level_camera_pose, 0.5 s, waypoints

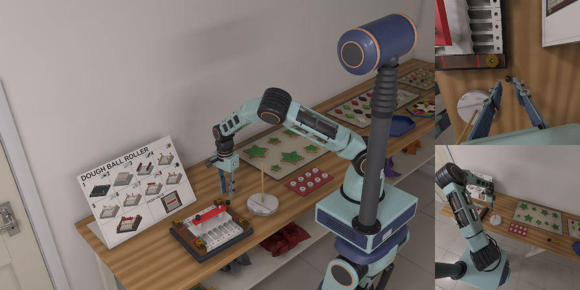R -31 1141 1504, 0 100 0, -75 0 66, 30. Base. Camera 1210, -3 52 85, 100 6 0
R492785626500600500425500566030 B500500500

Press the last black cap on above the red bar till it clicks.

R492787626499600500425500566030
